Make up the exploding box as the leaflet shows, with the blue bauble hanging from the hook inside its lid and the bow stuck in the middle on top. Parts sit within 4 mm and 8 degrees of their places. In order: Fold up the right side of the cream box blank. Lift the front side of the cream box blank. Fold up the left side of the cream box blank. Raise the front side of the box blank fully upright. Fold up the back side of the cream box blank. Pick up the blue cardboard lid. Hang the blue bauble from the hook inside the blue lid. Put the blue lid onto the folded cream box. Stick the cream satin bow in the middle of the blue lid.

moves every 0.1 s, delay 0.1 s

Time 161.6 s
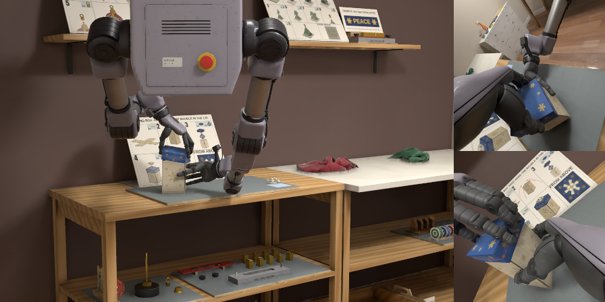C506 R459585843403524494494503600081t515502626i525598626m505598626r485599622l462593608e517545750 L453566841488598513401488499084t515499624i526398626m505401626r485400622l462407607e420534763

Ri501495501m499496500r498498500 L500502503492498500500i505509502m498512500r498504501
Rt500511500i501494501m499495500r498498500 L499502504490498500500i505509502m498512500r498504500
Ri501494501m499495500r498498500 L499502503490498500500i505508502m498512500r498504500
Ri501494501r499497500 L500502501493499500500i505508502m498512500r498504500
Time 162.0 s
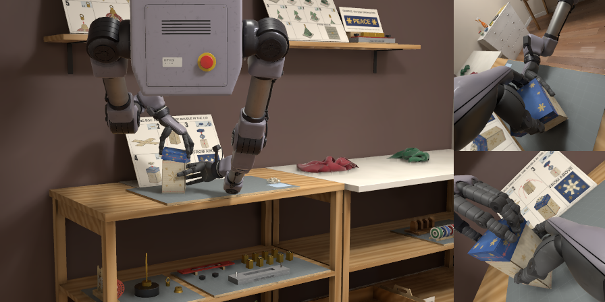C506 R459585843403524494494503600081t515502626i525598626m505598626r485599623l462593608e517545750 L453567842488599503401488498084t515499624i526399626m505401626r484400623l462407607e420530767

Rt500512500i501493500m499494500r499497500l500498501 Li505508502m498512500r498505501
Ri501493500m499493500r499497500 L498502500500500497500i505509502m498512500r498506501
Rt500513500i501493500r499497501 L496503500500500492500i505509502m498512500r498506501
Ri501494501r499497501 L494505499500500489500i505508502m498512500r498505501
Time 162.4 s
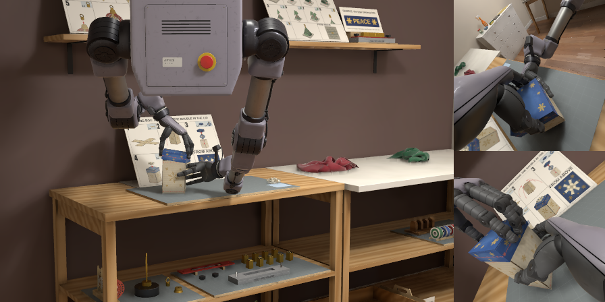C506 R459585843403524494494503600079t515502625i525596625m505597626r485598622l462592608e517545750 L453567842490599497401490497084t515499624i526398625m505401626r485400622l462407607e419527769

Ri501494501r499497501 L495506500501500488500i505508502m498512500r498505501
Ri501494501r498498500 L497504500501500492500i505508502m498512500r498505501
Ri501494501r498498500 L498502500500500497500i505508502m498512500r498505501
Ri501494501r498498500 Li505509502m498512500r498505501
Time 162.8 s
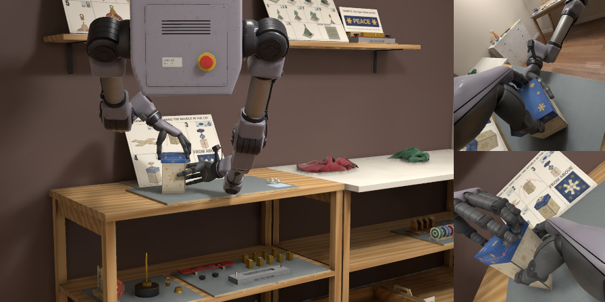C506 R459585843403524494494503600079t515502625i525596625m505597626r485598623l463592608e517545750 L451569842505600498400505497084t515499624i526398625m505401626r484400622l462407607e415528768

Ri501494501r498497500 Li505509502m498512500r498505501
Ri501494501r498497500 Lt500476499i505509502m498512500r498505501
R501500500500500501500i501494501r498497501 Li505508502m498512500r498504501
Ri501494501r499497501l500498501 Li505508502m498512500r498504501
Ri501494501r498497501l500498501 Li505508502m498512500r498504501
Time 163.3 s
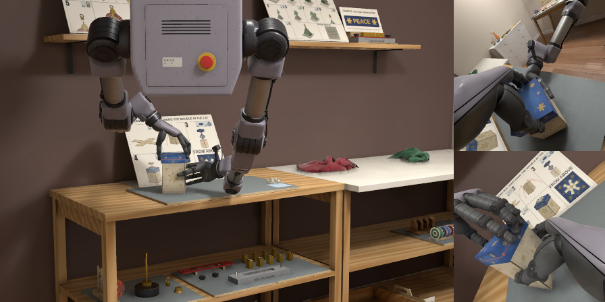C506 R459585843403524494495503600079t515502625i525596625m505597626r485598622l463592608e517545750 L451569842506600497400506497084t515498624i526398625m505401626r484400622l462407607e415528768

Rt500512501i501494501m500495501r498498500l500499500 Li505509502m498513500r498504501
Rt500505500i500498500m500498500r499499500 L500502500t499476499i505509502m498513500r498504501
Rt500501500i500501500m500501500r500501500l500501500 L501505500i505509502m498513500r498504501
Rt500499500l500499501 L501505499i505509502m498513500r498504500
